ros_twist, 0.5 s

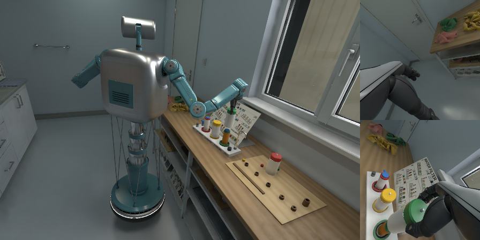R 183 -621 291, -1 1 -100, 100 4 -1, 52, tips 15 12 124, 24 79 125, 7 79 125. L 329 482 282, 0 0 -100, -100 0 0, 96, tips 15 12 123, 21 -106 124, 4 -106 125. Base. Camera -1023 -697 741, 85 31 -43, 38 -92 8

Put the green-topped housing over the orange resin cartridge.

right_twist: {linear: {x: 0.001, y: 0.011, z: -0.029}, angular: {x: 0.00, y: 0.00, z: 0.10}}
right_gripper: {position: 0.038}
right_thumb: {thumb_x: 0.000, thumb_y: 0.000, thumb_z: 0.000}
right_index: {index_x: 0.000, index_y: 0.000, index_z: 0.000}
right_middle: {middle_x: 0.000, middle_y: 0.000, middle_z: 0.000}
left_twist: {linear: {x: 0.000, y: 0.000, z: 0.000}, angular: {x: 0.00, y: 0.00, z: 0.00}}
left_gripper: {position: 0.096}
left_thumb: {thumb_x: 0.000, thumb_y: 0.000, thumb_z: 0.000}
left_index: {index_x: 0.000, index_y: 0.000, index_z: 0.000}
left_middle: {middle_x: 0.000, middle_y: 0.000, middle_z: 0.000}
cmd_vel: {linear: {x: 0.000, y: 0.000}, angular: {z: 0.000}}
